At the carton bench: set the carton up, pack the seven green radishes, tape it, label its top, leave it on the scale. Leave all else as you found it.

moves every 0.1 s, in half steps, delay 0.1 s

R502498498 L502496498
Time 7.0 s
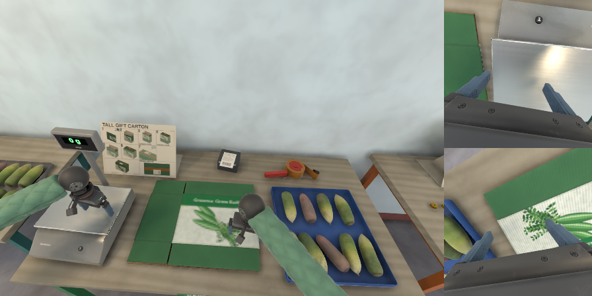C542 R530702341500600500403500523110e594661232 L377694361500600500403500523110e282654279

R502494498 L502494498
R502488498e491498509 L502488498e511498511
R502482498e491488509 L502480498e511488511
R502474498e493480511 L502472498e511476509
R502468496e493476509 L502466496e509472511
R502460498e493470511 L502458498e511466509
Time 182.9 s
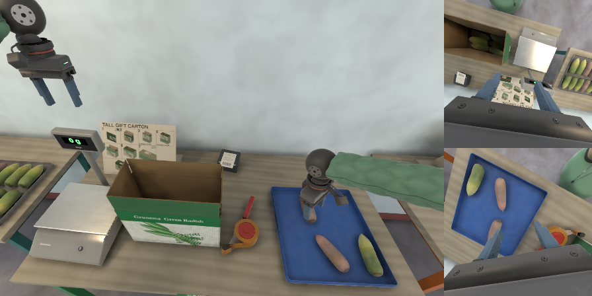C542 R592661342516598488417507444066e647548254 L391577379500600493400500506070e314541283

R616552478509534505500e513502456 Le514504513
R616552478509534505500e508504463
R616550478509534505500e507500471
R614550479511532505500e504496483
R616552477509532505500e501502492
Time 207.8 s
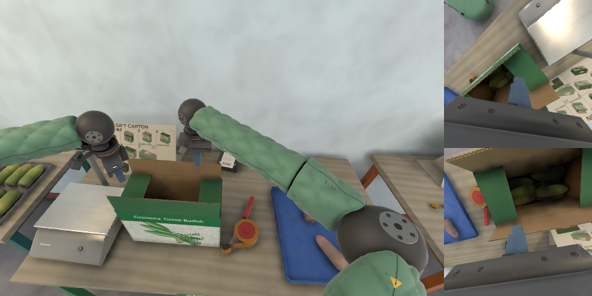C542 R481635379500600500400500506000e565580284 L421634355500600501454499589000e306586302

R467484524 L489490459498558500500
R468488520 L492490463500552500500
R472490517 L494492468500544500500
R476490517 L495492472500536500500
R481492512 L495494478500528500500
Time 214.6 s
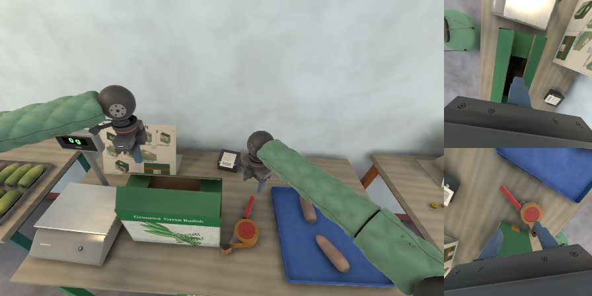C542 R536667373500600500570500429065e591593259 L436622367500600500506500600000e323579309

R500596496500456500500
R498578498500464500500
R498562498502472500500
R498542498502480500500
R500516498
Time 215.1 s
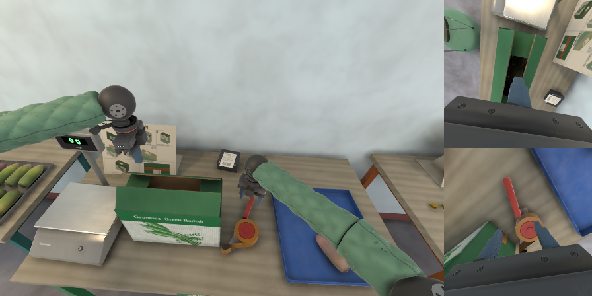C542 R536690373500600500591500458065e588602260 L436622367500600500506500600000e323579309

hold
hold
hold
R498496498
hold
R496496500 L496498496
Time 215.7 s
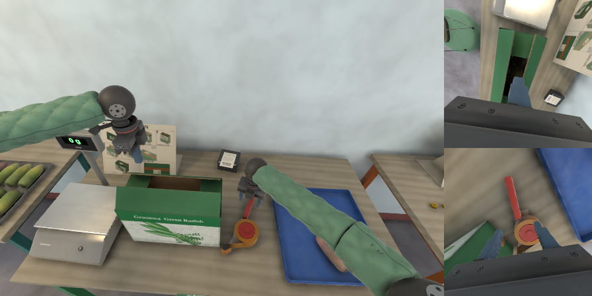C542 R536691373500600500591500459065e588602260 L436622367500600500506500600000e323579309

hold
hold
hold
R498522498e478514521
R496550498
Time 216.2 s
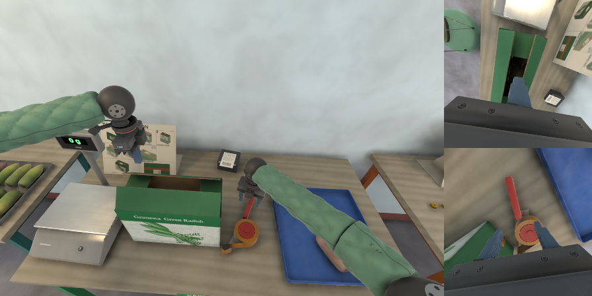C542 R536692373500600500591500459065e588602261 L436622367500600500506500600000e322579309

R494572499
R492582499
R494578497
R498572498e465540524 L498496498
R496564498
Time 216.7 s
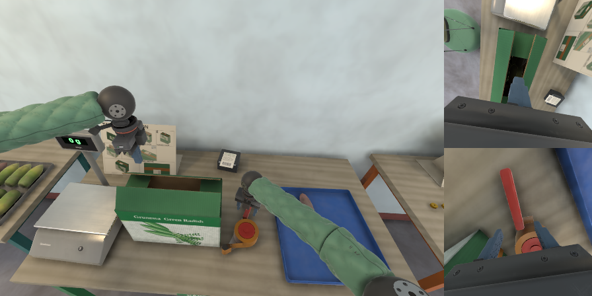C542 R535715373500600500591500459065e583612264 L436622367500600500506500600000e323579309

R498554498
R500544496
R498534498
R498518498
hold
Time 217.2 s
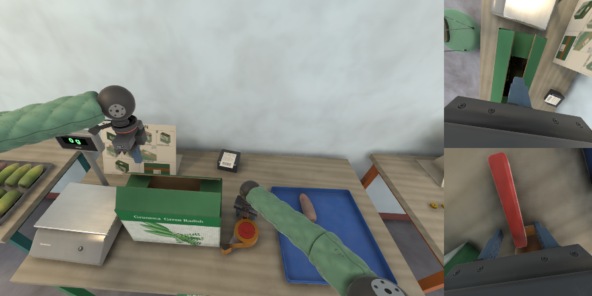C542 R535726373500600500591500459065e579617265 L436622367500600500506500600000e323579309

hold
hold
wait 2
R498496498500498500460
R498496498500498500460
R498496498500500498460
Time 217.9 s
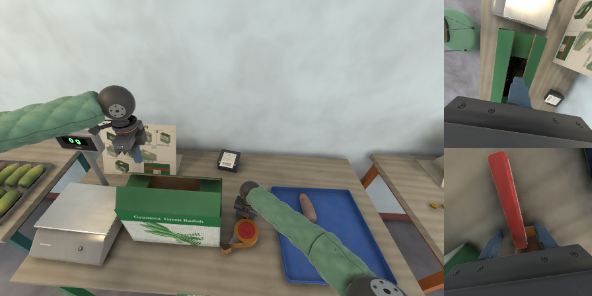C542 R535726373500600500592500460042e579618265 L436622367500600500506500600000e323579309

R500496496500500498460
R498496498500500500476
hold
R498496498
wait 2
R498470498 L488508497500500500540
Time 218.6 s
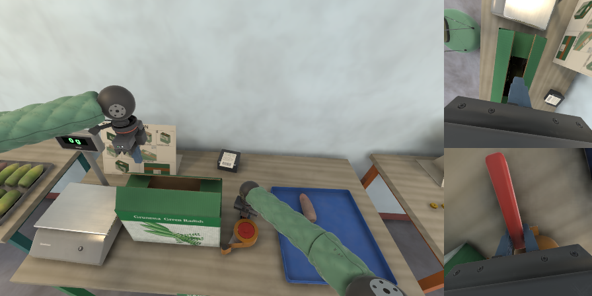C542 R535726373500600500592500460022e579618265 L436622367500600500506500600000e323579309

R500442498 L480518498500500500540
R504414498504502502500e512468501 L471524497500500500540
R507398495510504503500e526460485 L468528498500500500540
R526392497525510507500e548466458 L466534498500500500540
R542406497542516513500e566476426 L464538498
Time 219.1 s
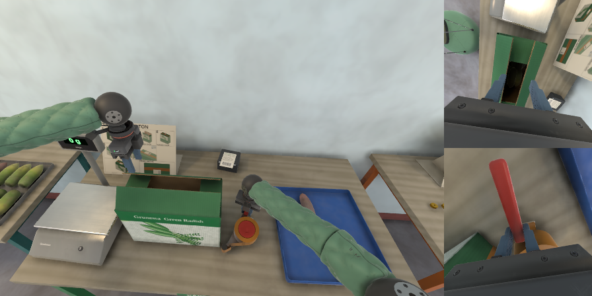C542 R536708373499600507591504458025e590608257 L430629367500600500506500600069e317583307

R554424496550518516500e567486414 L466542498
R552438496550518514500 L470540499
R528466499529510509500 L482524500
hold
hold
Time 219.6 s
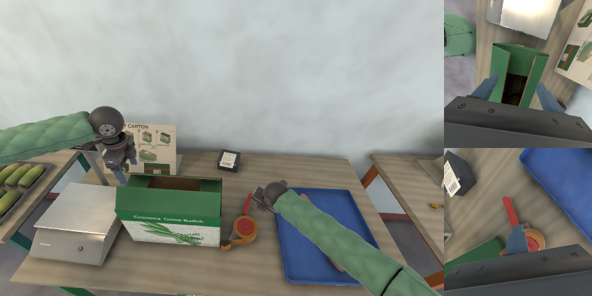C542 R547692373491590542583530453000e602604239 L423638367500600500506500600080e312587305

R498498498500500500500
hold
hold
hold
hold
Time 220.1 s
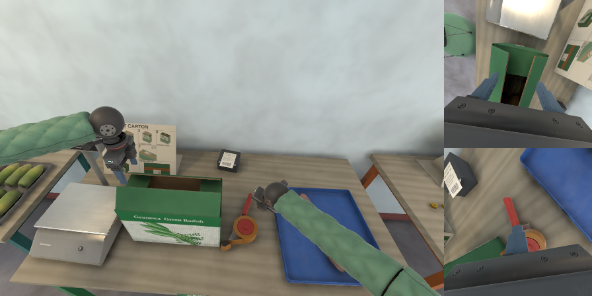C542 R547693373491590542583530453000e603604239 L423638368500600500506500600080e312587305

hold
R484504502487494495540
R470510505477490493540
R459512509469486490540
R459512507464484488540
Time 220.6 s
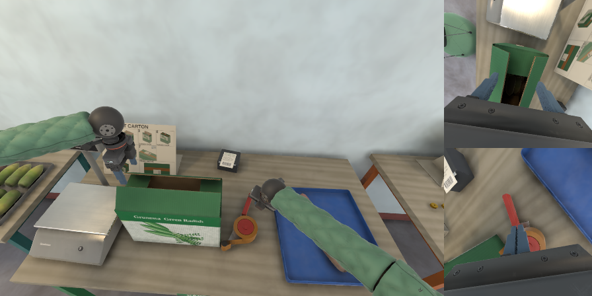C542 R544695374493595531586522454023e597605248 L423638368500600500506500600080e312587305

R462510506466486488531 L498496496
R468510504471488489500
R472506503475490493500
R476502503481492494500
R488500499489496495500
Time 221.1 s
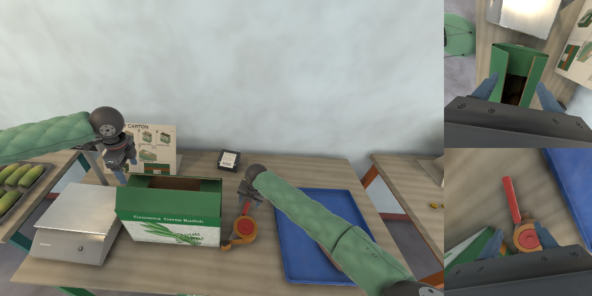C542 R536698376498600505592503461065e587605261 L423638368500600500506500600080e312587305

R496496498
hold
hold
hold
hold
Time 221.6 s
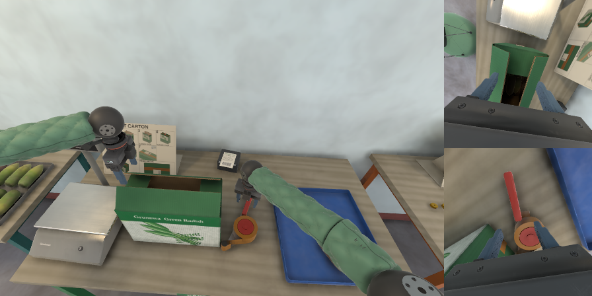C542 R534698376500600500593500463065e584605264 L423638367500600500506500600080e312587305

R498498498
R500498498
hold
hold
R498496496
hold
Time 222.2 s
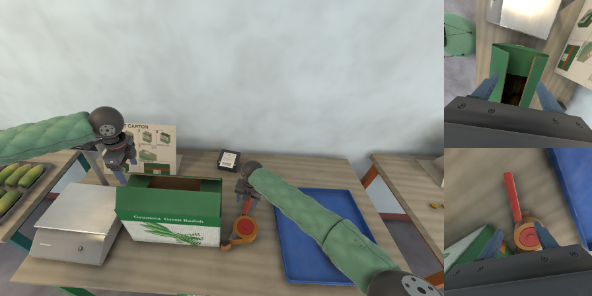C542 R534699376500600500593500463065e584606264 L423638367500600500506500600080e312587305

R498512498
R498538500e472524521
R498560500500502500500e467532524
R500572500e463542524
R500572498e462544522
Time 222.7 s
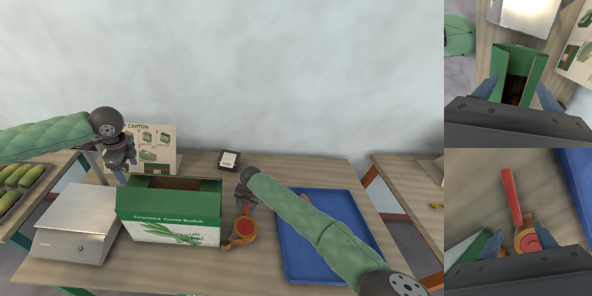C542 R534711376500600500592500462065e581610266 L423638368500600500506500600080e312587305

R498566498
R498554498502502500500
R500546496
R498528498
R498510498
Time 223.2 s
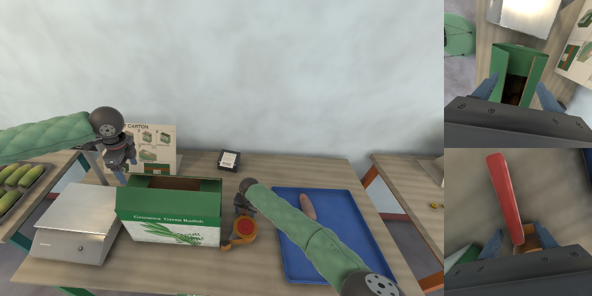C542 R534726376500600500592500461065e577618267 L423638367500600500506500600080e312587305

hold
hold
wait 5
R498494498500500500460
R498494498500500500460
R500496498500500500460
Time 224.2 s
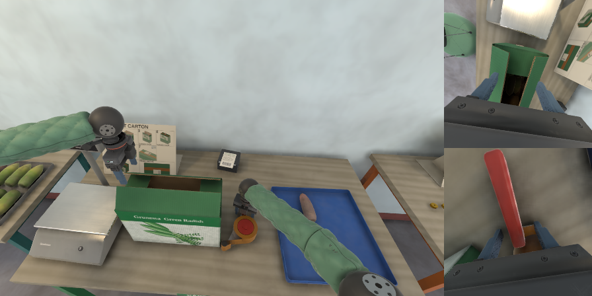C542 R534726376500600500592500461059e577618267 L423638367500600500506500600080e312587305

R500496498500500500460
R498496498500500500473
hold
hold
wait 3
R500470498 L492504497
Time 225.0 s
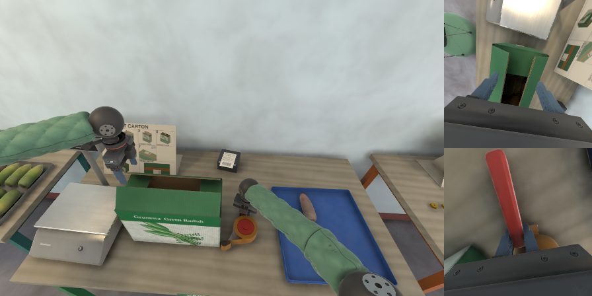C542 R534726376500600500592500461022e577618267 L423638367500600500506500600080e312587305

R500442498 L486510498
R502412498504502500500e510468503 L486516498
R507396495508504503500e525460489 L490520497
R525396491523508509500e551466456 L492524497
R543404489540514514500e570476425 L494528497
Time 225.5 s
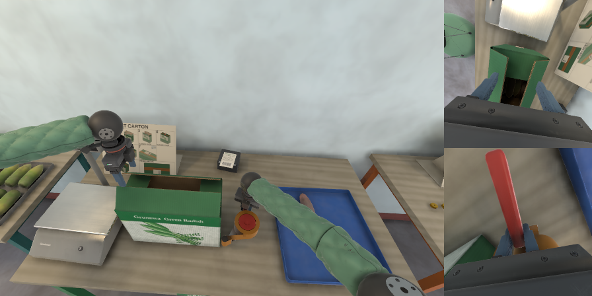C542 R535711376499600505591503460022e584610263 L421642368500600500506500600080e310589304

R555418488550518516500e574486407 L498528496
R559426487554520518500e567492404 L498528498
R557432485554520518500e558496407 L496528498
R553432486554520516500 L494526499
R549434486554520516500 L494524501
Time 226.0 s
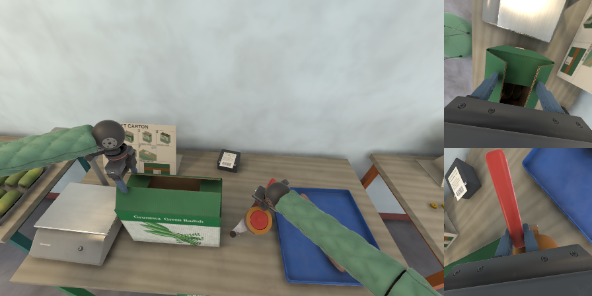C542 R551688374490584554580539454022e608603230 L420650367500600500506500600080e310594303

R542438483552518516500 L496526498
R532448482546514515500 L498522498
R526456485542514513500 L498520498
R523462487538512512500e506532461 L498518498
R518464486536512512500e503528470 L498520498
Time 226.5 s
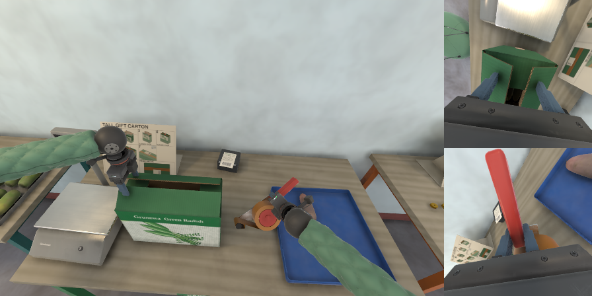C542 R560675370492554584568565465022e613608213 L420655368500600500506500600080e310596303

R514464484534512512500e499534474 L498518498
R510466483533512510500e495538478 L498518498
R508466483535512510500e494542481 L498518496
R502464484538514512500e491544489 L498520496
R488468483538514512500e485556494 L498522496
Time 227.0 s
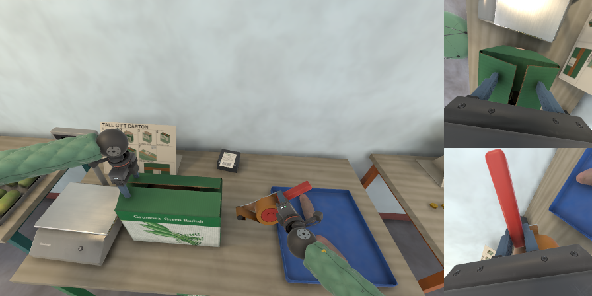C542 R565666367499523597557580482022e614615202 L420658368500600500506500600079e310597303

R464478488531510510500 L498522498
R451494492521506508500 L498524496
R449502498 L498524496
R458502501 L496522496
R464500500 L498524496
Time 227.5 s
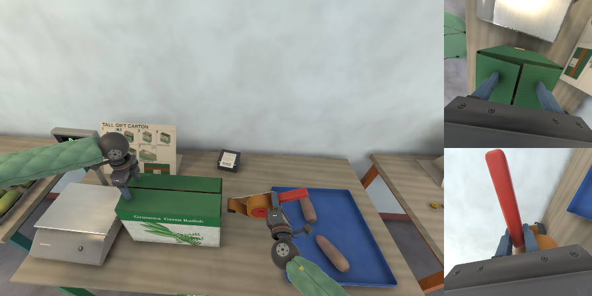C542 R557663364506500600550586497022e611627202 L420661368500600500506500600079e311599303

R474496499 L498524496
R486494500502500502500
hold
hold
L498512496500500500460
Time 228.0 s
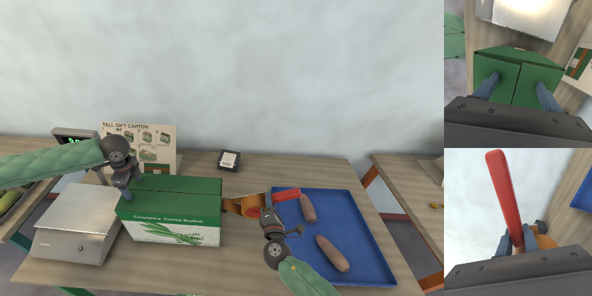C542 R552664365506500600551586497022e609629204 L420663368500600500506500600078e311600303

R494492499 L498510496500500500460
R492474499500500502500 L498512496500500500460
R492450499500500500500 L497514494500500500470
R490434497500500498500
R488430497500500496500
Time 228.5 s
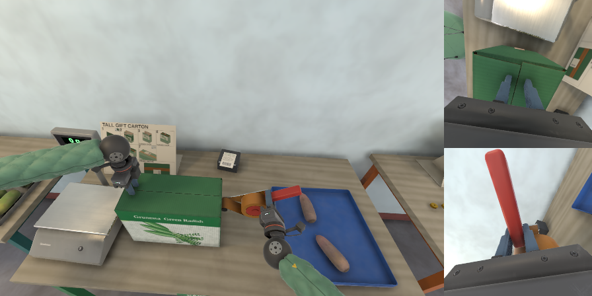C542 R551658365506500600553585497022e611625204 L420663368500600501506499600025e310600303

R486428500499500492500
R480422500500498486500
R466412500499498470500
R450404500499500456500
R434406502498500448500e494472549
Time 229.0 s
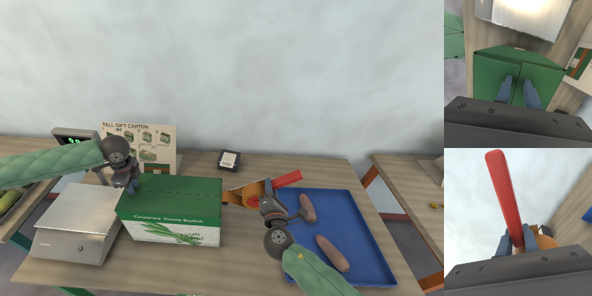C542 R546638365507500600571570495022e613616208 L420663368500600501506499600025e310600303

R422416503498498444500
R412424504497498442500
R406436505497500438500
R402448505497500438500
R398460504497498440500
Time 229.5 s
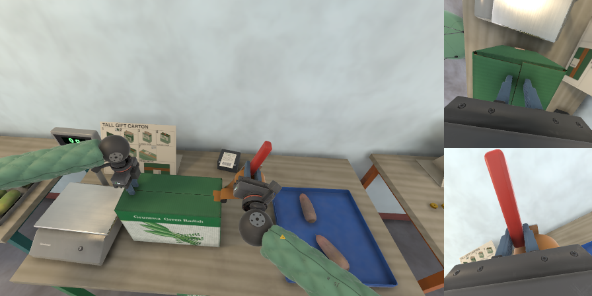C542 R525619366507500600598521493022e608612223 L420663368500600501506499600025e311600303

R392472504497498438500e460500587
R394486504497500442500e454500590
R404496503498500452500e453504582
R412502502500498462500
R418508503499498474500
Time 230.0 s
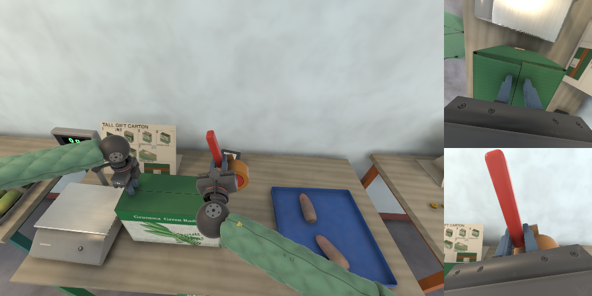C542 R499615368507500600594466494022e598611244 L420663368500600501506499600025e311600303

R418510503498500484500
R426508503499500490500
R436504501 L496506498
R440502503 L493482507
R436502503 L489454523500500500500e515478510
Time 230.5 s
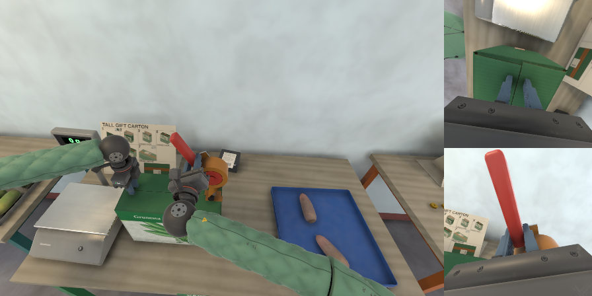C542 R481617369506499600588453494022e589614256 L420663368500600500506500600024e311600303

R428502502 L490430555e528464517
R423502499e440518553 L494420585e551462526
R417502499 L500406603e570458532
R414502502 L504398606e585454535
R410504502 L515394591e588450532
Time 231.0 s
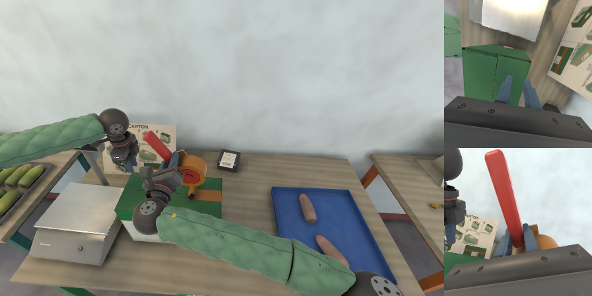C542 R461617370506499600588453494022e575618269 L418646386500600500506500600024e318590307

R408502503 L524392572
R408502503e417518550 L533408539
R406502503 L542420517
R405502501 L544456501
R408504503 L544486495
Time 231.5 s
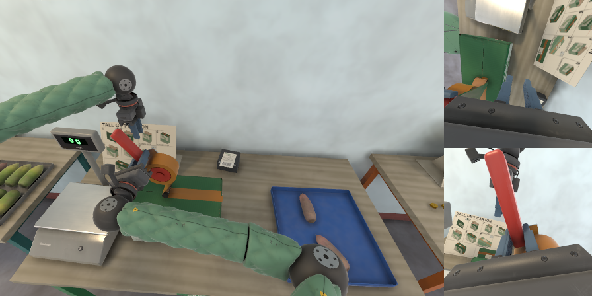C542 R434617372506500600588453494022e550622286 L427620402500600500506500600024e338576313

R406504505 L546496495
R406504505500500502500 L544498495
R400508504500500496500 L544498495
R388512503499500490500 L542496495
R376520504497500476500 L522488495
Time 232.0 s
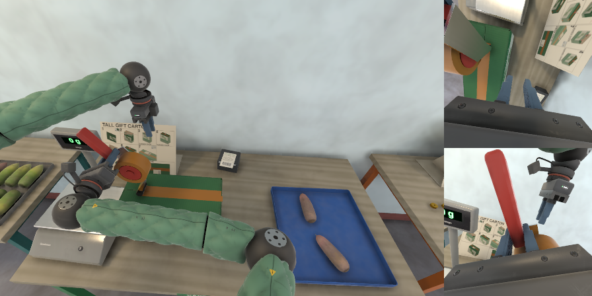C542 R411617374506499600587450494022e530624294 L438620402500600500506500600024e346576315

R368530505496500464500 L498478496
R366542505497500454500 L488472497
R372552505496500448500 L488474497
R392560502496500448500 L488474497
R416562502496500446500 L491474495
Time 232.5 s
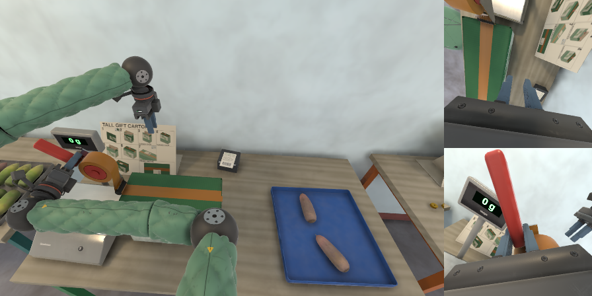C542 R373629376507499600558418496022e491617304 L439614402500600500506500600024e346573315

R444570500496498446500 L493474495
R462578500496498448500 L496474496
R478582501496500452500 L498482496
R490574499497500456500e457500497
R504566498497500460500e470490499 L500498498
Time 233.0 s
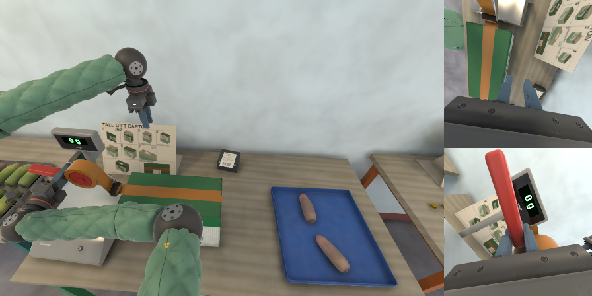C542 R360650377506500600514401499022e476615304 L437610401500600500507500600024e345571314

R514554496498500466500e472476503
R514550496497500474500e474486501
R508548497497500478500e473504497
R504554496498502484500e475528491
R506554499499502492500 Le523502503
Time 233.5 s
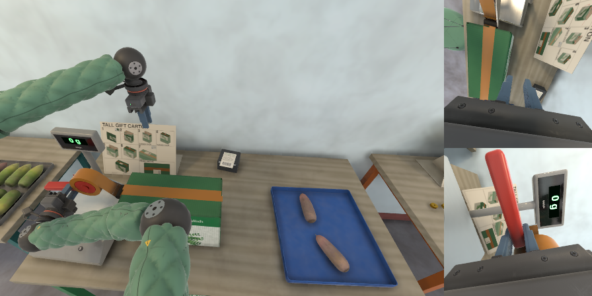C542 R361666377506500600488401500022e470613304 L436610402500600500506500600024e345572314

R506556499
R506552497500500502500
R506536497500500504500
R506520497500502504500
R506506497500502502500
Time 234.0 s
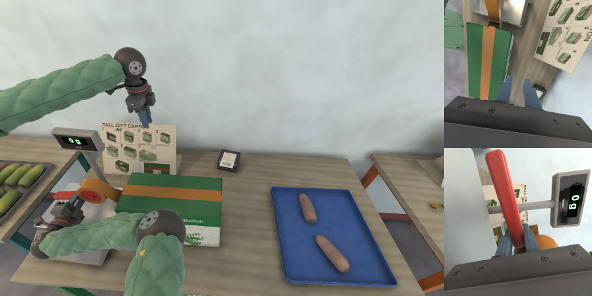C542 R361679377505500600488401501022e468620302 L436610402500600500506500600024e345570314

hold
hold
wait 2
L506496497
L509496495
L507496495
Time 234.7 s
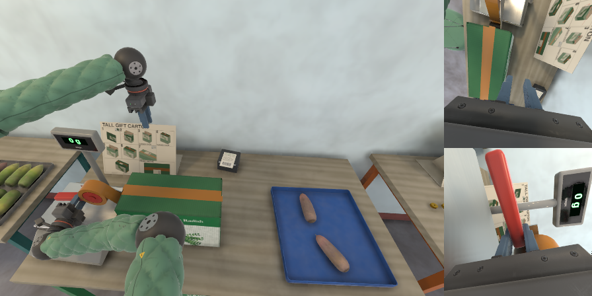C542 R361681377506500600489401501022e468621302 L437610402500600500506500600024e346570314

hold
hold
R478488501
R446480502
R413468500
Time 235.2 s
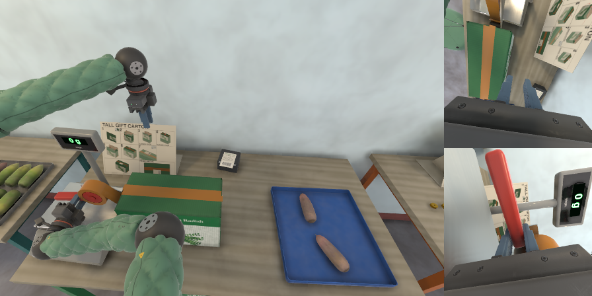C542 R357680377506500600490401501022e463621301 L438610402500600500506500600024e346570314

R403454501500500502500
R431420498501500512500
R475390497503500524500
R514376498501498530500
R536370498502498532500
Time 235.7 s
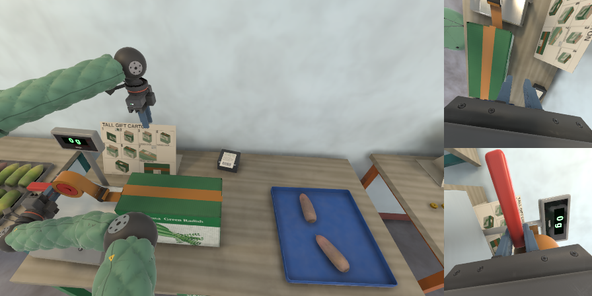C542 R341665378507500600499400500022e453617300 L437609402501600500506500600024e346570314

R542374497504500532500
R542374495504500534500
R548380494504500534500
R560390495504500532500
R580402495503500530500
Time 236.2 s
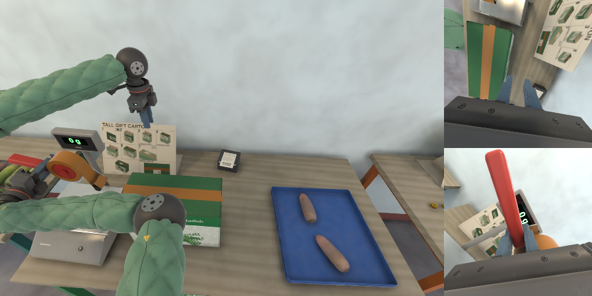C542 R352632377506501600531405499022e471606306 L437610402500600500506500600024e346570314

R600416492503500530500
R614438493503502526500
R620454492503502524500
R620462492503500522500e613504487
R622466490502500520500e617506480
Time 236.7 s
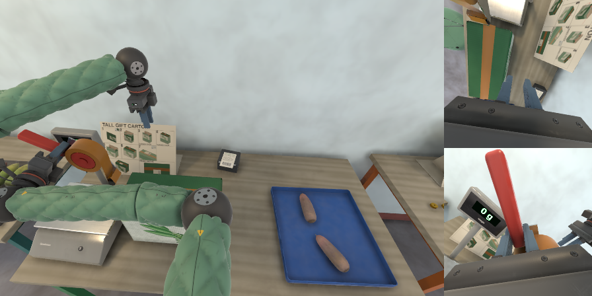C542 R381612375506501600558419497022e506603306 L438610402500600500506500600024e346570314

R622466490502500520500e614504477
R622470490503500522500e613508471
R624466494503500522500e614512463
R628466493502502520500
R624468490502502520500
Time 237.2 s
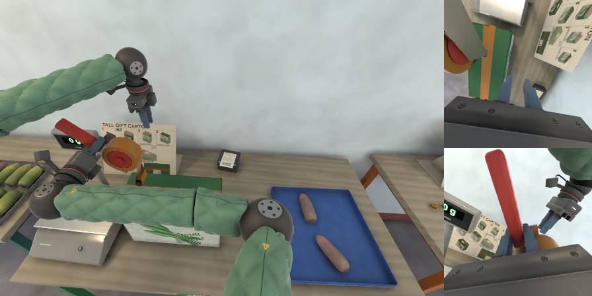C542 R414603373506501600574433496022e538604297 L437609402500600500506500600024e345570314

R624468490503500522500
R622466490503500522500
R620466490502500520500
R618468492502500520500
R620468492503502522500e594496429
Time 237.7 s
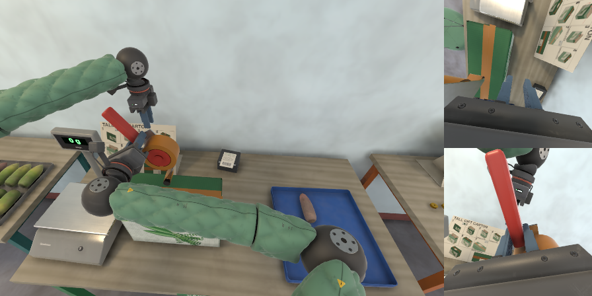C542 R448596371506500600587451495022e568605279 L438610402500600500506500600024e345570314

R620470490503502526500
R618476490503500530500
R622484490502500538500
R620488490503500544500
R624496490504502552500
